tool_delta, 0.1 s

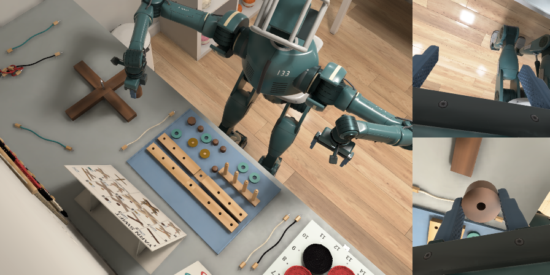R -239 1406 911, -9 100 1, 25 1 97, 46. L 472 1340 610, 0 100 1, -82 0 57, 110. Base. Camera 2370, 3 89 45, 100 -3 0

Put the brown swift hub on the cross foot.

R553514499500501500491 L500500500 B500500500
